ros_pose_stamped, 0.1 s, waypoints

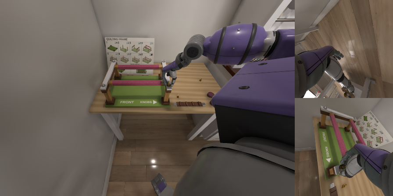R 385 -414 955, -18 -2 -98, 98 10 -18, 20, tips 14 29 125, 24 63 125, 7 64 125, -10 41 66. L -195 247 483, -65 -65 -40, 31 -70 64, 96, tips 15 12 123, 21 -106 124, 4 -106 125, -13 -107 122. Base. Head -40 50. Camera 140 -49 1325, 49 -42 -76, -64 -76 0
right_pose: {position: {x: 0.3850, y: -0.4143, z: 0.9552}, orientation: {x: -0.668, y: -0.738, z: 0.067, w: 0.062}}
right_gripper: {position: 0.0198}
right_thumb: {thumb_x: 0.0137, thumb_y: 0.0289, thumb_z: 0.1247}
right_index: {index_x: 0.0237, index_y: 0.0629, index_z: 0.1254}
right_middle: {middle_x: 0.0070, middle_y: 0.0644, middle_z: 0.1254}
right_ring: {ring_x: -0.0099, ring_y: 0.0407, ring_z: 0.0660}
left_pose: {position: {x: -0.1955, y: 0.2467, z: 0.4831}, orientation: {x: 0.835, y: 0.007, z: -0.390, w: 0.388}}
left_gripper: {position: 0.0960}
left_thumb: {thumb_x: 0.0151, thumb_y: 0.0121, thumb_z: 0.1231}
left_index: {index_x: 0.0211, index_y: -0.1057, index_z: 0.1242}
left_middle: {middle_x: 0.0040, middle_y: -0.1062, middle_z: 0.1253}
left_ring: {ring_x: -0.0125, ring_y: -0.1069, ring_z: 0.1215}
base: {forward: 0.0000, left: 0.0000, turn_left: 0.000}
head: {pan: -0.700, tilt: 0.868}

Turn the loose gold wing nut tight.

right_pose: {position: {x: 0.3875, y: -0.4157, z: 0.9555}, orientation: {x: -0.842, y: -0.532, z: 0.048, w: 0.077}}
right_gripper: {position: 0.0048}
right_thumb: {thumb_x: 0.0179, thumb_y: 0.0331, thumb_z: 0.1239}
right_index: {index_x: 0.0234, index_y: 0.0624, index_z: 0.1256}
right_middle: {middle_x: 0.0058, middle_y: 0.0605, middle_z: 0.1245}
right_ring: {ring_x: -0.0099, ring_y: 0.0407, ring_z: 0.0661}
left_pose: {position: {x: -0.1962, y: 0.2461, z: 0.4841}, orientation: {x: 0.835, y: 0.006, z: -0.390, w: 0.387}}
base: {forward: 0.0001, left: 0.0000, turn_left: 0.000}
head: {pan: -0.684, tilt: 0.867}
